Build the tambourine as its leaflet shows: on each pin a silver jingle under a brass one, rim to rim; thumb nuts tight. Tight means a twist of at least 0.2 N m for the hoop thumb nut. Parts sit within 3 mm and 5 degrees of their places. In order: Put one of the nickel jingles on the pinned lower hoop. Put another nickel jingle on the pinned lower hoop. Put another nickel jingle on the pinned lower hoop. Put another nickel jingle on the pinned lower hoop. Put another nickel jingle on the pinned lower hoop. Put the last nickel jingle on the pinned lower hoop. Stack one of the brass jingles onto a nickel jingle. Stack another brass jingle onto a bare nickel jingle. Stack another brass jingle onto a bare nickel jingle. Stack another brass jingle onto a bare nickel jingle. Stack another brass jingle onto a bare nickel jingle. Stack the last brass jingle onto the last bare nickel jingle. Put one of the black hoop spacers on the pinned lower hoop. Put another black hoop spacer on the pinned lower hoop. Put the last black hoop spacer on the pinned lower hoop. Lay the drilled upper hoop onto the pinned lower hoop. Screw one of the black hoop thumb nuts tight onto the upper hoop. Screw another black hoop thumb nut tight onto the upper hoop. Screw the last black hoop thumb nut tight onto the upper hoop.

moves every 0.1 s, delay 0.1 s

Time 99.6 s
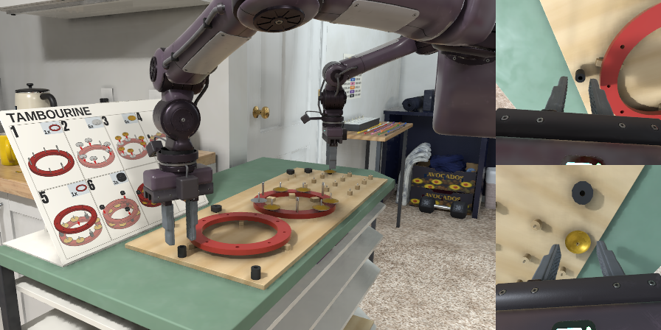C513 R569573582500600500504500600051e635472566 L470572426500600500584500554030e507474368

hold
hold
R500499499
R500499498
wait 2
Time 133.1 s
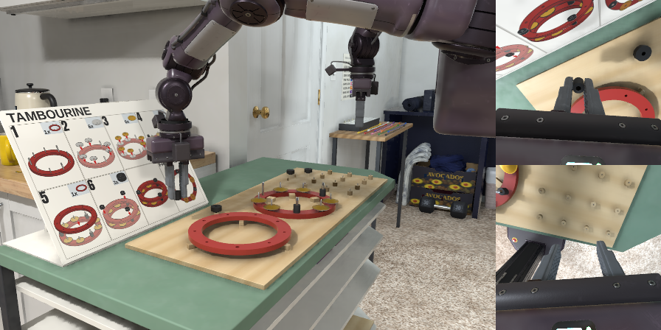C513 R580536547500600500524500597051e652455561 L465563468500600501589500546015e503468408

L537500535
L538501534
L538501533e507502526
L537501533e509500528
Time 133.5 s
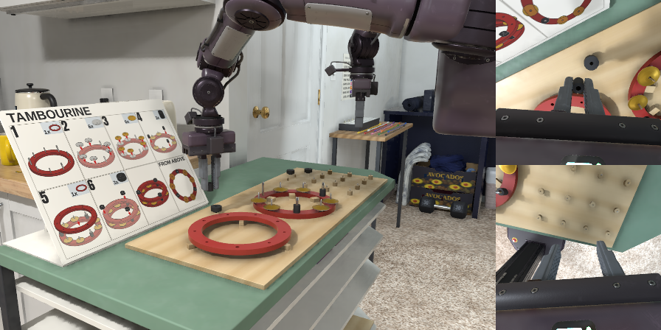C513 R580536547500600500524500597051e652455561 L481564484500600500589500546015e505469417

L536500533
L536500534
L536501534
L536501532
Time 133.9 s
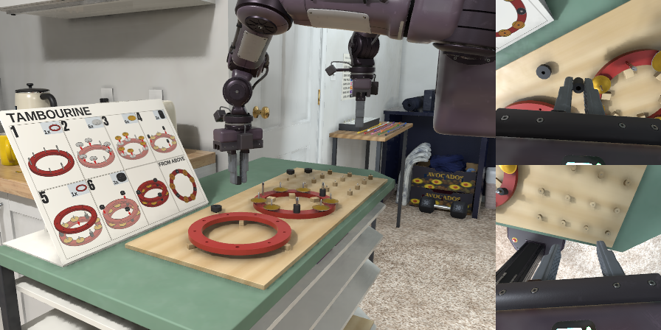C513 R581536547500600500524500597051e652455561 L497564500500600500589500546015e509469429

L533500529
L525500522
L516500513
L508499505
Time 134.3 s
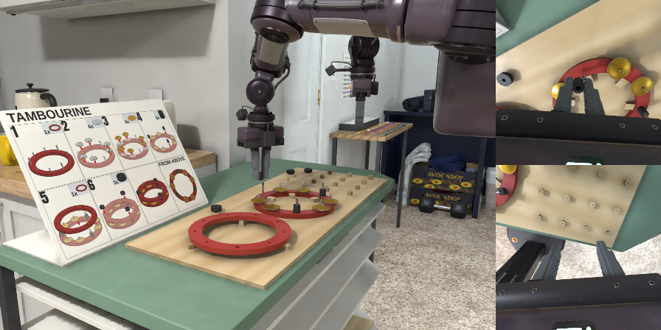C513 R581536547500600500524500597051e652455561 L510565512500600500589500546015e515472440

hold
hold
hold
L500502498
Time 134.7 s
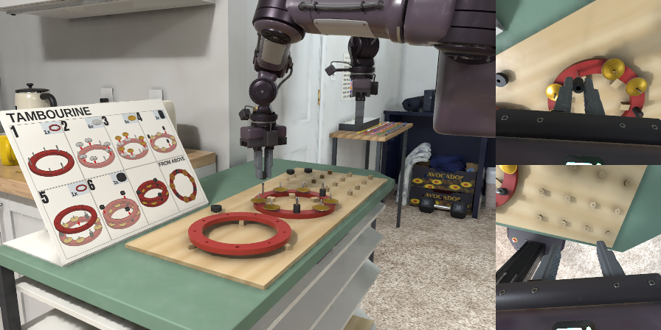C513 R580536547500600500524500597051e652455561 L511564512500600500589500546015e516472442

L500504498
L501504498
L500504498
L500504498
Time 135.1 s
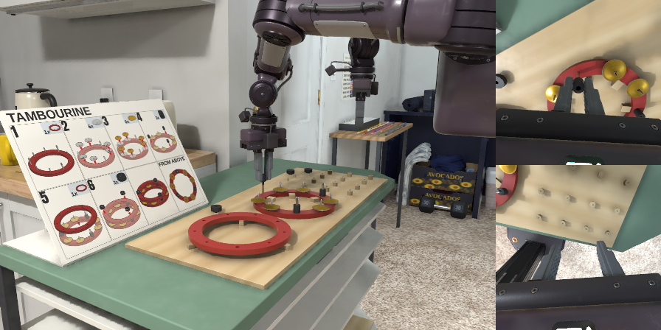C513 R580536547500600500524500597051e652455561 L511566512500600500589500546015e516473442

L501503498e503500504
hold
hold
hold
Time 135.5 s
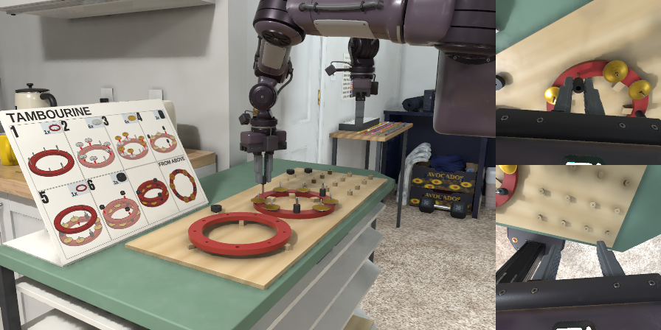C513 R581536547500600500524500597051e652455561 L511567512500600500589500546015e517473442

hold
hold
L500499498
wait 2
L501507498
L501514498
L500517498
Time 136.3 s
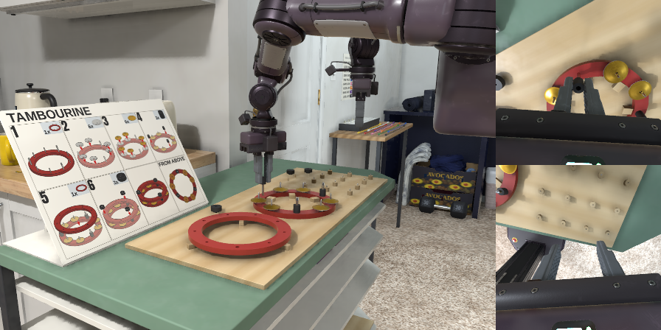C513 R581536547500600500524500597051e652455561 L511569512500600500589500546015e516474442

L500515498
L501509498
hold
hold
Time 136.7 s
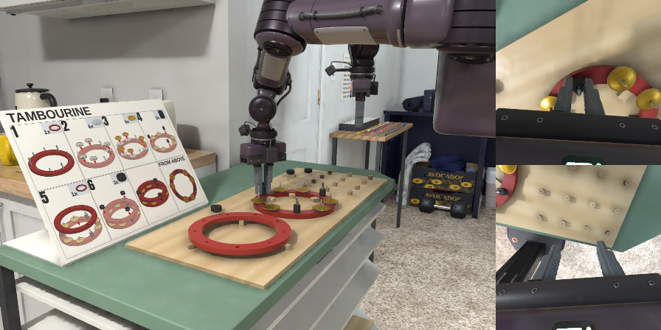C513 R580536547500600500524500597051e652455561 L511575512500600500589500546015e517478443

hold
L501499499500500500515
L501499499500500500513
hold
L500499498
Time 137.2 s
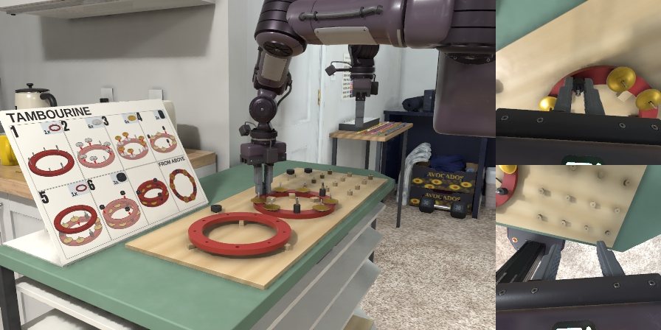C513 R580536547500600500524500597051e652455561 L511575512500600500589500546019e517478443

hold
hold
L501495498
L501487498
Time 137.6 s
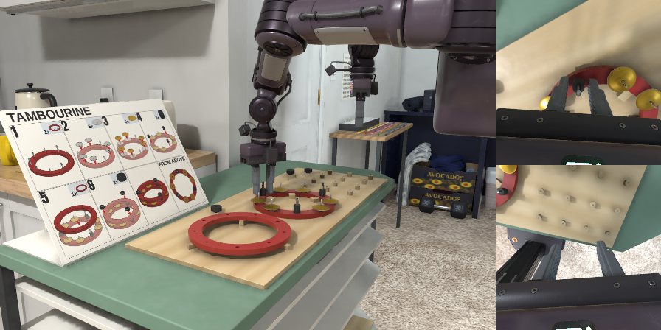C513 R580536547500600500524500597051e652455561 L511575512500600500589500546028e517478443

L499477493500499500518
L496469485500498500500
L491473472500496500500e485482473
L486487458500495500500e481487463
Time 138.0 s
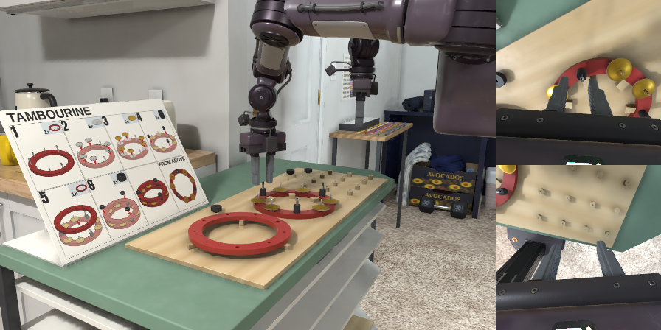C513 R581536547500600500524500597051e652455561 L510566509500600500588500547028e514472439

L483497449500494500500
L483500448500493499500
L484500449500493499500
L484499450500493500500
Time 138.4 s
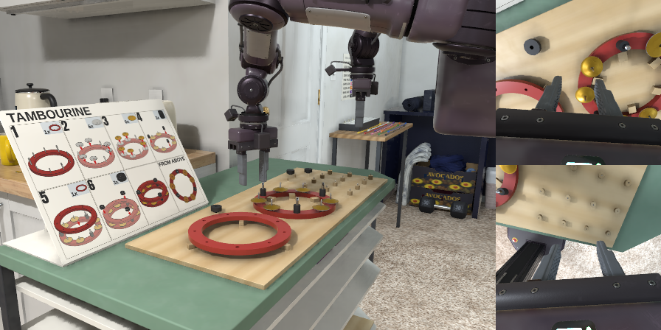C513 R580536547500600500524500597051e652455561 L503563490500600500583500555046e505469419

L483499450500493500500e494497456
L483500449499494500500e497498456
L483500449499494500500e500499457
L484500449500493500500e503500457
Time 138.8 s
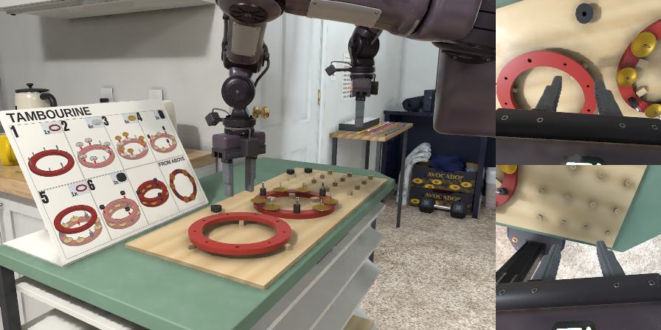C513 R580536547500600500524500597051e652455561 L495563468500600500577500563046e502468398

L484499449500493500500e506500456
L484500449500493500500
L484501451500493500500
L485505454499494500500
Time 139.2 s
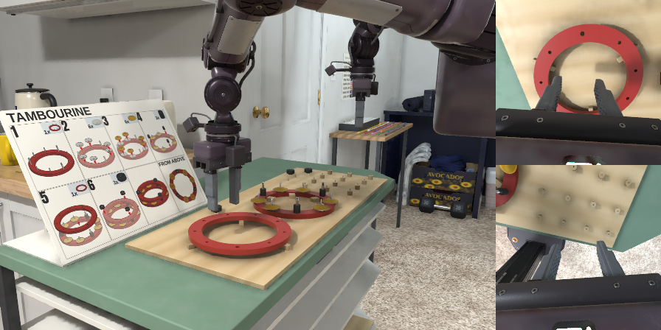C513 R580536547500600500524500597051e652455561 L487563446500600501570500571046e504469378

L489509465499495500500
L494513480
L498512492
L500506498
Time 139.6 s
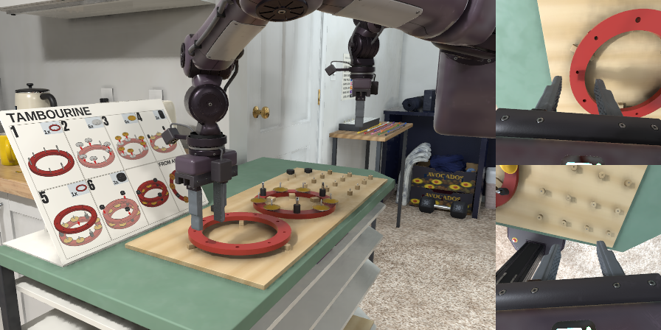C513 R580535546500600500524500597051e652455561 L482567431500600500565500576046e508472367

hold
hold
hold
hold
